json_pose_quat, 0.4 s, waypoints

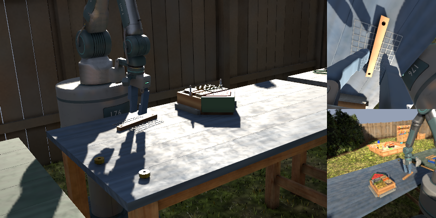R 345 -59 815, -16 0 -99, -99 -4 16, 32. Base. Camera 1368 -916 1191, -68 68 -28, 71 70 -5
{"arm": {"position": [0.345, -0.059, 0.815], "rotation": [0.056, 0.719, -0.690, -0.056], "gripper": 0.032}, "base": [0.000, 0.000, 0.000]}

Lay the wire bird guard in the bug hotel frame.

{"arm": {"position": [0.346, -0.059, 0.776], "rotation": [0.057, 0.716, -0.693, -0.055]}}
